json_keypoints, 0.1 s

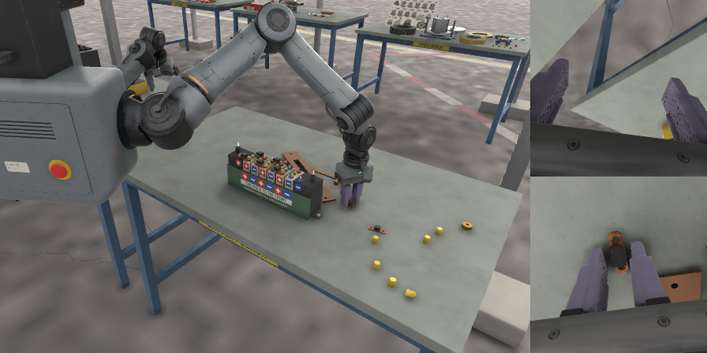R 219 -698 21, 0 0 -100, -41 91 0, 26. L 674 -11 183, 36 2 -93, -6 100 0, 94. Base. Camera -724 -546 660, 85 9 -52, 11 -99 1
{"right": {"points": [219.0, -697.7, 140.6, 228.8, -718.5, 20.6, 209.8, -676.7, 20.6]}, "left": {"points": [631.6, -13.9, 295.4, 671.1, 45.7, 183.4, 677.4, -68.1, 183.1]}, "base": [0.0, 0.0, 0.000]}

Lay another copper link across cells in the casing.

{"right": {"points": [219.0, -697.7, 140.2, 223.5, -706.7, 20.2, 215.3, -688.5, 20.2]}, "base": [-0.1, 0.1, 0.000]}
